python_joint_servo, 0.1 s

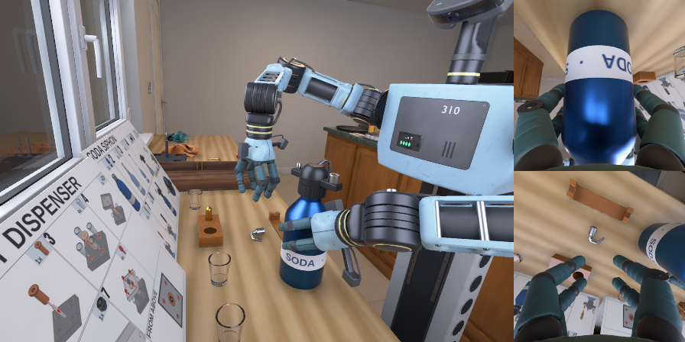R joints 113 37 -117 97 -73 76 131, 490 -160 1009, 0 0 -100, -22 97 0, 37, tips 18 -26 131, 19 26 131, -19 27 131, -19 -27 131. L joints 84 46 -104 103 -44 36 19, 440 -1 970, -6 -82 -57, 100 -8 1, 84, tips 19 49 132, 19 -51 132, -19 -51 132, -19 51 132. Torso joints 727. Base. Camera 758 378 1253, -43 -85 -31, -90 43 7
right.servo_j([1.979, 0.650, -2.044, 1.696, -1.271, 1.327, 2.279])
right.gripper.move(0.037)
right.move_thumb(0.018, -0.026, 0.131)
right.move_index(0.019, 0.026, 0.131)
right.move_middle(-0.019, 0.027, 0.131)
right.move_ring(-0.019, -0.027, 0.131)
left.servo_j([1.472, 0.801, -1.819, 1.797, -0.771, 0.634, 0.333])
left.gripper.move(0.084)
left.move_thumb(0.019, 0.049, 0.132)
left.move_index(0.019, -0.051, 0.132)
left.move_middle(-0.019, -0.051, 0.132)
left.move_ring(-0.019, 0.051, 0.132)
torso.move(0.727)
base.move(0.000, 0.000, 0.000)

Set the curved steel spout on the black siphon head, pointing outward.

right.servo_j([1.910, 0.710, -2.137, 1.749, -1.365, 1.201, 2.592])
right.move_thumb(0.018, -0.027, 0.131)
right.move_index(0.019, 0.027, 0.131)
left.servo_j([1.465, 0.796, -1.818, 1.784, -0.765, 0.641, 0.330])
left.gripper.move(0.069)
left.move_thumb(0.019, 0.000, 0.123)
left.move_index(0.018, 0.013, 0.111)
left.move_middle(-0.018, 0.020, 0.107)
left.move_ring(-0.018, -0.014, 0.110)
